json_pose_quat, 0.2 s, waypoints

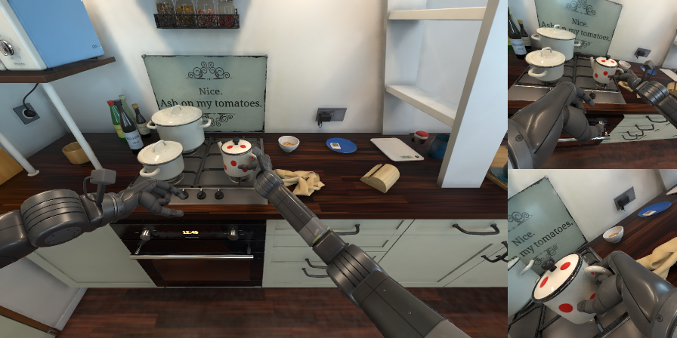R 710 23 103, 62 67 -41, 74 -67 3, 21, tips 16 2 125, 21 41 65, 6 33 89, -12 64 121, -34 78 112. L 412 195 185, 15 -73 -67, -98 -20 0, 25, tips 16 -19 124, 15 -75 125, 7 -43 74, -10 -41 66, -21 -39 60. Base. Head 0 38. Camera 81 3 561, 79 0 -62, 0 -100 0
{"right": {"position": [0.710, 0.023, 0.103], "rotation": [0.211, -0.763, -0.348, -0.502], "gripper": 0.021, "thumb": [0.016, 0.002, 0.125], "index": [0.021, 0.041, 0.065], "middle": [0.006, 0.033, 0.089], "ring": [-0.012, 0.064, 0.121], "little": [-0.034, 0.078, 0.112]}, "left": {"position": [0.412, 0.195, 0.185], "rotation": [0.255, 0.709, -0.577, 0.315], "gripper": 0.025, "thumb": [0.016, -0.019, 0.124], "index": [0.015, -0.075, 0.125], "middle": [0.007, -0.043, 0.074], "ring": [-0.010, -0.041, 0.066], "little": [-0.021, -0.039, 0.060]}, "base": [0.000, 0.000, 0.000], "head": [0.001, 0.663]}

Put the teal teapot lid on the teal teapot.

{"right": {"position": [0.709, 0.018, 0.097], "rotation": [0.216, -0.776, -0.351, -0.477], "gripper": 0.006, "thumb": [0.017, 0.006, 0.125], "index": [0.021, 0.041, 0.061], "ring": [-0.011, 0.062, 0.121]}, "left": {"position": [0.412, 0.196, 0.185], "gripper": 0.026}}
